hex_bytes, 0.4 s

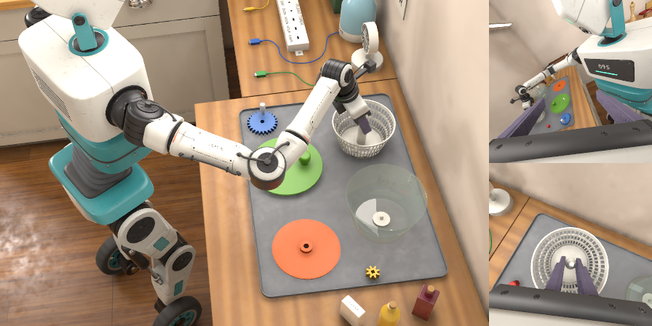R 249 1309 1123, 35 93 14, 37 0 -93, 25. L -267 1000 1381, 22 44 -87, -94 34 -6, 128. Base. Camera 2299, -5 79 61, 100 6 0

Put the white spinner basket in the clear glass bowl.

8F589853D7C07FE89DFFF800800800800800800000800800800
